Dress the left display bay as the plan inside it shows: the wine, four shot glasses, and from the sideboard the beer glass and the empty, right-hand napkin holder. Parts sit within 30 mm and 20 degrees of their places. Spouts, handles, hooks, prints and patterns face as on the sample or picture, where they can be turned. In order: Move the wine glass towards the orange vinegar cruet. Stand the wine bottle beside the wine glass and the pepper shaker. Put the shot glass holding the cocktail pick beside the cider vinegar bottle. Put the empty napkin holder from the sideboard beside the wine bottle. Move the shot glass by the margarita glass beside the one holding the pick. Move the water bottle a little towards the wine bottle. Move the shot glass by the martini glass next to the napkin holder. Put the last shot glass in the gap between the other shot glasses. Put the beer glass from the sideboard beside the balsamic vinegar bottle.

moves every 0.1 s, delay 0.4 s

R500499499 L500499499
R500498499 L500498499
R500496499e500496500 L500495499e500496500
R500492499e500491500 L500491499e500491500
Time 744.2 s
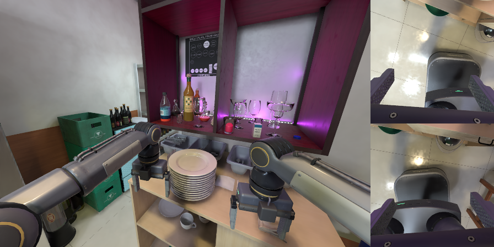C516 R548594319500600500598500478110e579547248 L470594353500600500598500478110e434548284 E512516

R500487499e500487500 L500487499e500486500
R500483499e500483500 L500484499e500483500
R500479499e500480500 L500480499e500480500
R500476499e500479500 L500476499e500479501
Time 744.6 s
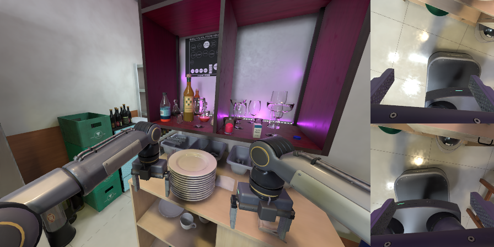C516 R548594319500600500598500478110e579547248 L470594353500600500598500478110e434548284 E512516

R500473499e500479501 L500473499e501479501
R500475499e500479501 L500475499e501479501
R500478499e500479500 L500477499e500479500
R500480499e500479500 L500479499e500479500
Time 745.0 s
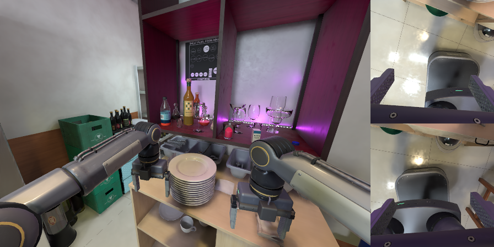C516 R548593319500600500598500478110e579548248 L470593353500600500598500479110e434549284 E512516

R500479499e500479500 L500479499e500479500
R500478499e500479500 L500478499e500479500
R500478499e500479500 L500478499e500480500
R500479499e500480500 L500480499e500480500
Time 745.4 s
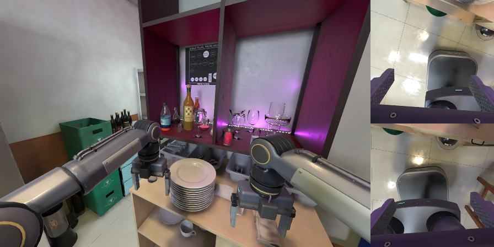C516 R548593319500600500598500478110e579548248 L470593353500600500598500478110e435549284 E512516

R499480499e500479500 L500480499e500479500
R499480499e500479500 L500479499e500479500
R500479499e500479500 L500479499e500479500
R500478499e500479500 L500478499e500479500
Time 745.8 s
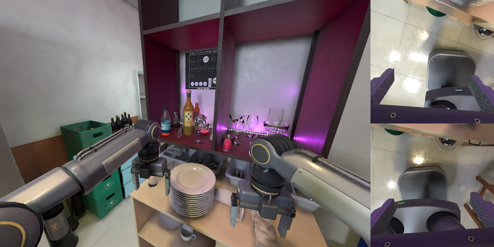C516 R548592319500600500598500478110e579547248 L470593353500600500598500479110e435548284 E512516

R500478499e500479500 L500478499e500479500
R500478499e500480500 L500478499e500480500
R500479499e500480500 L500479499e500480500
R500481499e500480500 L500480499e500480500
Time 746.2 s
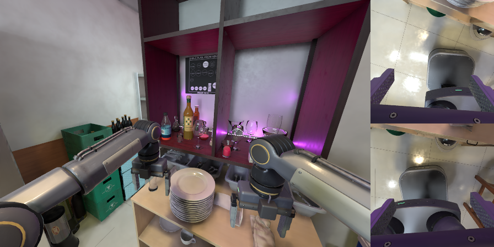C516 R548593319500600500598500478110e579547248 L470593353500600500598500478110e435548284 E512516

R500479499e500479500 L500479499e500479500
R500478498e500479500 L500478498e500479500
R500479498e501479500 L500479498e500479500
R500479499e500479500 L500478499e500479500
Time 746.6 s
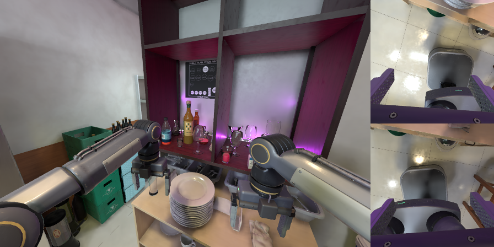C516 R548593319500600500598500478110e579547248 L470593353500600500598500478110e435548284 E512516

R500478499e500479500 L500478499e500479500
R500479499e500480500 L500479499e500480500
R500479499e500479500 L500479499e500479500
R500478499e500479500 L500479499e500479500
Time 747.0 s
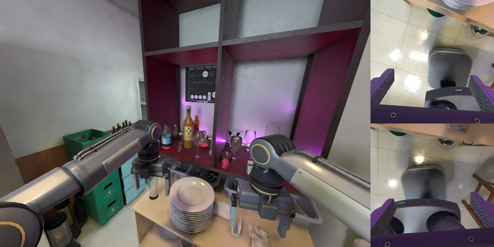C516 R548593319500600500598500478110e579547248 L470593353500600500598500478110e435548284 E512516

R500479499e500479500 L500479499e500479500
R500480499e500480500 L500479499e500480500
R500481498e500480500 L500480499e500480500
R500483498e501480500 L500483498e499480500
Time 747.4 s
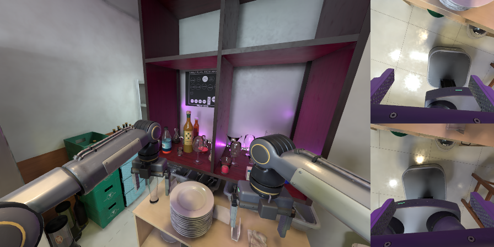C516 R548593319500600500598500478110e579547248 L470593353500600500598500478110e435548284 E512516

R500488499e501483500 L500488498e499483499
R500491499e500489500 L500492499e500489500
L500496499
hold
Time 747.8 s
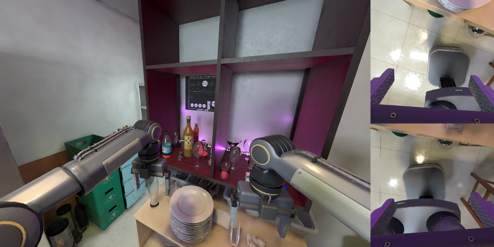C516 R548594319500600500598500478110e579548248 L470594353500600500598500479110e435549284 E512516

hold
hold
R503499497 L500497499502497501500
R506499496501500500500 L499495499504493501500
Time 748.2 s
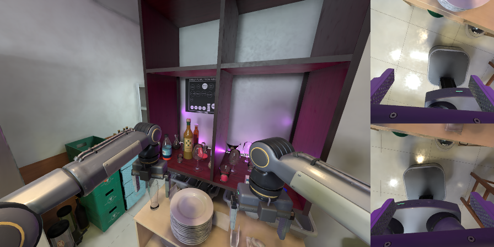C516 R548594319500600500598500478110e579547248 L470595353500600500598500478110e434548284 E512516

R510499495502500500500 L499493500506489502500
R512498494502500499500 L499492500507487502500
R515498493502500499500 L499491501508486502500
R517498492502500499500 L498490501508484503500
R520498492503500499500 L498490500509484503500
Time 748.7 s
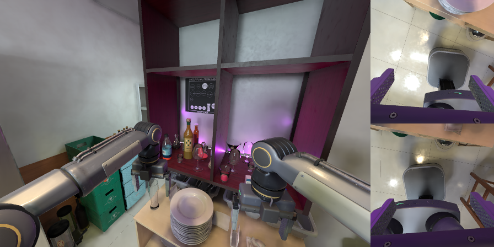C516 R549594318500600501598501478110e580547245 L469593353499600504599502486110e434547282 E512516

R521498491503500499500 L498490500509484503500
R522498490503500499500 L498490500508484503500
R522498491503500499500 L497490501508484503500
R522498491503500499500 L497490500509484503500
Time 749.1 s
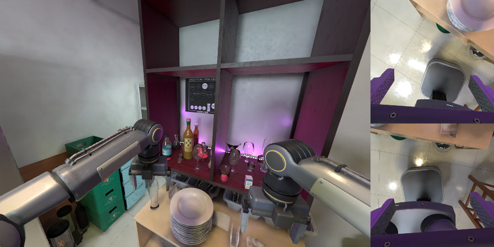C516 R556594316501600504598500478110e581547239 L469590354493599514599506508110e433547279 E512516

R522498490503500499500 L497490499509485503500
R522497490503501499500 L496490499509485503500
R521497490503500499500 L496490499508484502500
R521498491 L496490499508484502500
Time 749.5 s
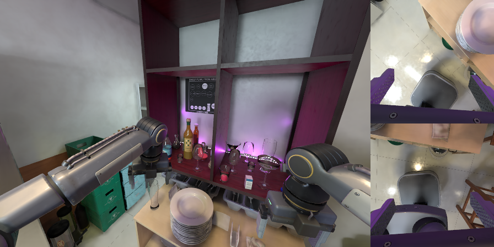C516 R567593312502600509598500479110e582548231 L467585355483595525593508536110e433547278 E512516

R521498492502500500500 L496490499509484503500
R518498493503500500500 L496490498509485504500
R515498493 L497490498508486503500
R513498494502500499500 L497490498506487503500
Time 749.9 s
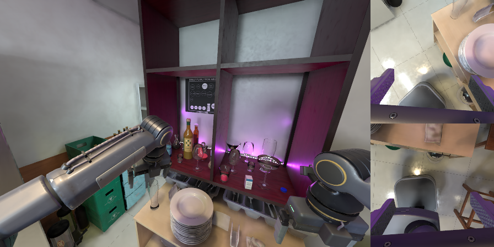C516 R575593309503599513598500478110e582549224 L466582355474592531583505555110e434547278 E512516

R510499495 L498492498504489502500
R505499497 L498495498503494501500
hold
hold
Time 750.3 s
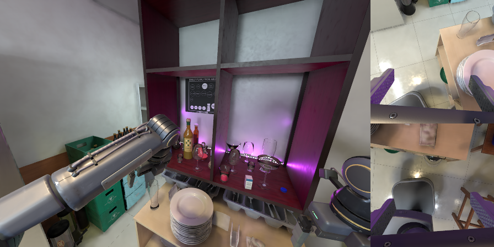C516 R583592306503599516598500479110e581550220 L465578355463586535569501572110e435546279 E512516

hold
hold
hold
R499499498
